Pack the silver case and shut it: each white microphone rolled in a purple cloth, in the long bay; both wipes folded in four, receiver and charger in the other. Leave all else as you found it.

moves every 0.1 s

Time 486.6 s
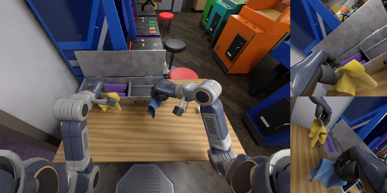C552 R515607333476595520427469561000t516543622i520559625m504557625r488553622l473555609e578624269 L450607338497594534507534406000t517457622i521441625m504443624r487446622l472444609e443632254 E500552

hold
hold
hold
hold
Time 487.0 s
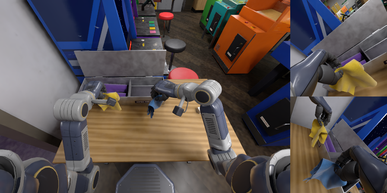C552 R515607333476595520427469561000t516543622i520559625m504557625r488553622l473555609e578624269 L450607338498594534507534406000t517457622i521441625m504443624r487446622l472444609e443632254 E500552

hold
hold
hold
hold
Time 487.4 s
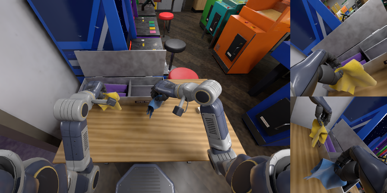C552 R515607333476595520427469561000t516543622i520559625m504557625r488553622l473555609e578624269 L450607338498594534507534406000t517457622i521441625m504443624r487446622l472444609e443632254 E500552

hold
hold
hold
hold
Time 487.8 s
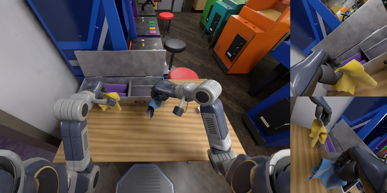C552 R515607333476595520427469561000t516543622i520559625m504557625r488553622l473555609e578624269 L450607338498594534507534406000t517457622i521441625m504443624r487446622l472444609e443632254 E500552

hold
hold
hold
hold
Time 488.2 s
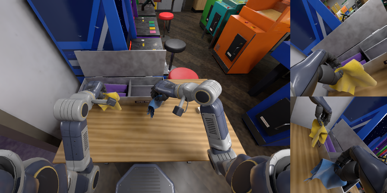C552 R515607333476595520427469561000t516543622i520559625m504557625r488553622l473555609e578624269 L450607338498594534507534406000t517457622i521441625m504443624r487446622l472444609e443632254 E500552

hold
hold
hold
hold
hold
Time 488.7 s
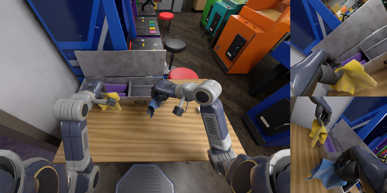C552 R515607333476595520427469561000t516543622i520559625m504557625r488553622l473555609e578624269 L450607338498594534507534406000t517457622i521441625m504443624r487446622l472444609e443632254 E500552

hold
hold
R503499499 L502497502501503500500
R507499499500499500500 L505494505501507500500
R511499498 L509491508502510500500
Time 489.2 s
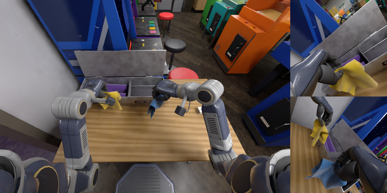C552 R517607333476595520427469560000t516543622i520559625m504557625r488553622l473555609e579624268 L451605339500594535500535406000t517457622i521441625m504443624r487446622l472444609e442632256 E500552

R513499498500498501500 L512489511502513499500
R514498498501498501500 L513488513502514499500
R515498499501498500500 L513489513503514500500
R515498499500498500500 L513491512503514500500
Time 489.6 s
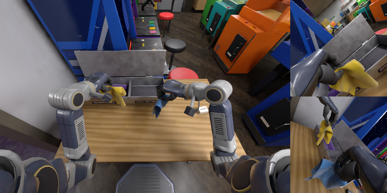C552 R523606332475595520425468558000t516543622i520559625m504557625r488553622l473555609e580625266 L458601345508592538481539410000t517457622i521441625m504443624r487446622l472444609e439630263 E500552

R515498499 L514493512503515499500
R515498498500499501500 L515495513502515499500
R515498498500498500500 L515497513501514500500
R514498499500498500500 L515498513501514500500
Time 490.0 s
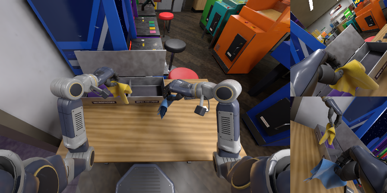C552 R530606332474595519424468556000t516543622i520559625m504557625r488553622l473555609e581625264 L464599351517592537462540417000t517457622i521441625m504443624r487446622l472444609e436627270 E500552

R514498499501498500500 L516498513501515499500
R515498499501498500500 L516498513500515499500
R515498499500498501500 L516498513500514500500
R514498499500498501500 L517498514500514500500
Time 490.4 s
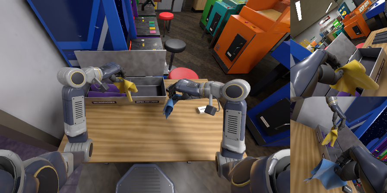C552 R536605332472594519423466554000t516543622i520559625m504557625r488553622l473555609e583624263 L472598358525591532444540427000t518457622i521441625m504443624r487446622l472444609e434624277 E500552

R515498499 L518498514501515500500
R515498499500499500500 L519499513501515500500
R514498499500498500500 L519499513500514500500
R514498500501498501500 L519498513500514499500
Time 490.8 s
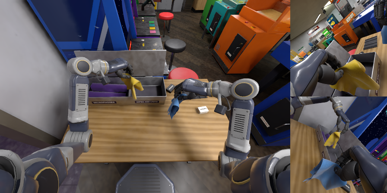C552 R543604332471594519422466552000t516543622i520559625m504557625r488553622l473555609e585624263 L481598364531592526429540442000t518457622i521441625m504443624r487446622l472444609e433618285 E500552

R514498500501498501500 L519498513500514499500
R515498500500497500500 L520499513501514500500
R515498500500497500500 L520500513501514500500
R514498500500498501500e509495500 L522500513500515501500
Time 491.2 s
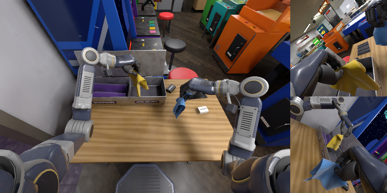C552 R548604332470594518420465549000t516543622i520559625m504557625r488553622l473555609e587622263 L489598369536591520420541456000t518457622i521441625m504443624r487446622l472444609e434612294 E500552

R514497501500498501500 L522501513500515501500
R514497501501498500500 L523502512500514501500
R514498501501498500500 L524502512500514502500
R514498501500498501500 L525503512500514502500
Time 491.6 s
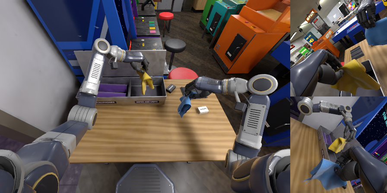C552 R555603333468593518419464546000t516543622i520559625m504557625r488553622l473555609e590620263 L501599375536593509410538478000t518457622i521441625m504443624r487446622l472444609e438602304 E500552

R514498502500498501500 L525504511500514501500
R513497502 L523504510500513501500
R511497501501498500500 L520503509500511501500
R507498500 L514502507500508501500
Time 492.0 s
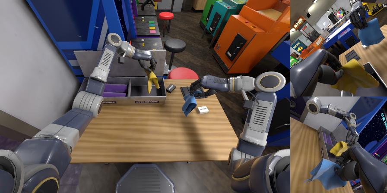C552 R561602334467593518418463543000t517543622i520559625m504557625r488553622l473555609e593619264 L510602380536593502407536495000t518457622i521441625m504443624r487446622l472444609e446591311 E500552

R504499500500499500500 L509501504500505500500
R502499499 L504500501
hold
L499499498
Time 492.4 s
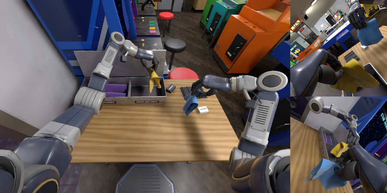C552 R562602334467593517418463543000t517543622i520559625m504557625r488553622l473555609e593618264 L512602381536593501407536497000t518457622i521441625m504443624r487446622l472444609e449586313 E500552

hold
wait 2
R498499499
L498499498
R498499499
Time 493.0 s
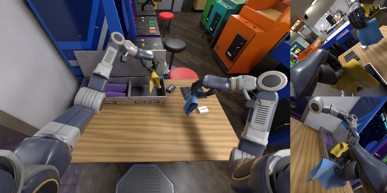C552 R562602334467593517418463543000t517543622i520559625m504557625r488553622l473555609e593618264 L512602381536593501407536497000t518457622i521441625m504443624r487446622l472444609e448587313 E500552

hold
hold
hold
hold
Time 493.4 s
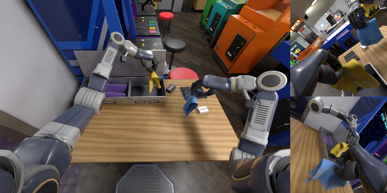C552 R562602334467593517418463543000t517543622i520559625m504557625r488553622l473555609e593618264 L512602381536593501407536497000t518457622i521441625m504443624r487446622l472444609e448587313 E500552

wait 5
L499503498
L500508498500500501500
L501513499
L502515499500500501500
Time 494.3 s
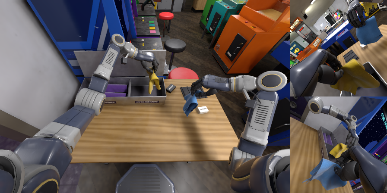C552 R562602334467593517418463543000t517543622i520559625m504557625r488553622l473555609e593618264 L512605381535594501406535497000t518457622i521441625m504443624r487446622l472444609e449588313 E500552

L504516499500500501500
L505515498
L505514498501500502500
L506513499
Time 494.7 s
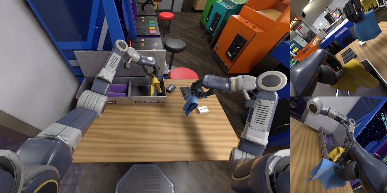C552 R562602334467593517418463543000t517543622i520559625m504557625r488553622l473555609e593618264 L515612381533594501406533497000t518457622i521441625m504443624r487446622l472444609e450590312 E500552

L508511499500500501500
L510510499500500501500
L511509499500500502500
L513509498
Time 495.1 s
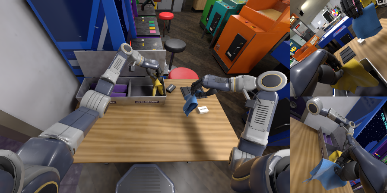C552 R562602334467593517418463543000t517543622i520559625m504557625r488553622l473555609e593618264 L519617381531595501405531497000t518457622i521441625m504443624r487446622l472444609e453589312 E500552

L515508498500500501500
L515507499
L514507499501500501500
L513508498
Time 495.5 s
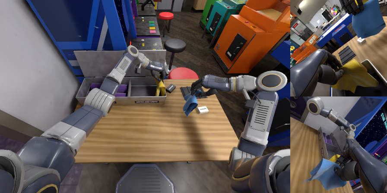C552 R561602334467593517418463543000t517543622i520559625m504557625r488553622l473555609e593618264 L526621381529596501404529498000t518457622i521441625m504443624r487446622l472444609e458588312 E500552

L512507498500500501500
L510505498500500501500
L507504499
L505502499500500501500
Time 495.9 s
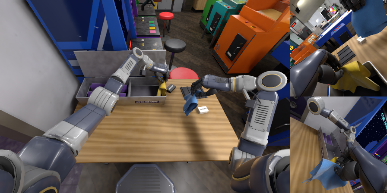C552 R561602334467593517418463543000t517543622i520559625m504557625r488553622l473555609e593618264 L531625381528596501404528498000t518457622i521441625m504443624r487446622l472444609e462586312 E500552

L502500498
hold
hold
hold
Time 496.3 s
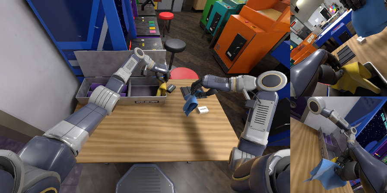C552 R561602334467593517418463543000t517543622i520559625m504557625r488553622l473555609e593618264 L531625381527596500404527498000t518457622i521441625m504443624r487446622l472444609e463585313 E500552

hold
hold
hold
hold
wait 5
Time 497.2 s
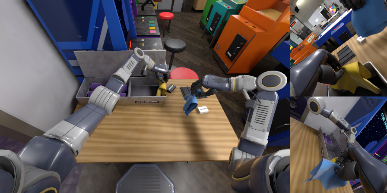C552 R561602334467593517418463543000t517543622i520559625m504557625r488553622l473555609e593618264 L531625381527596500404527498000t518457622i521441625m504443624r487446622l472444609e463585313 E500552

L496499498
L492499498
L487499498
L485499498500500501500
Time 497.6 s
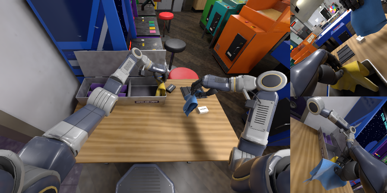C552 R561602334467593517418463543000t517543622i520559625m504557625r488553622l473555609e593618264 L528625381527596501404527497000t518457622i521441625m504443624r487446622l472444609e461587312 E500552

L484500499
L484500499
L485500498
L485500498500500501500e489501501
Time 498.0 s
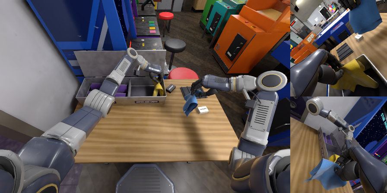C552 R561602334467593517418463543000t517543622i520559625m504557625r488553622l473555609e593618264 L522625381526596501404526497000t518457622i521441625m504443624r487446622l472444609e457589312 E500552

L485502498
L484504498500500501500
L485505498
L486505498500500501500
